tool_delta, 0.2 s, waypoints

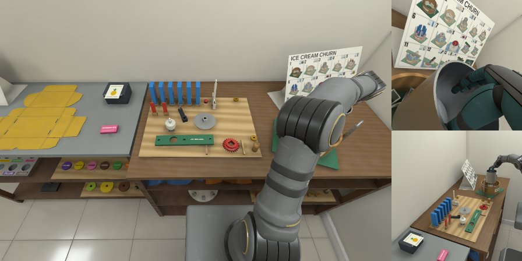R 512 479 473, 1 100 2, 63 -3 77, 67, tips 9 -2 105, 18 68 106, 4 86 108. Base. Head 0 52. Camera 1542, 0 79 61, 100 0 0

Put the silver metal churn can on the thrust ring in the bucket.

R501499506499501500514t502474489i500501500m500520492 E499500
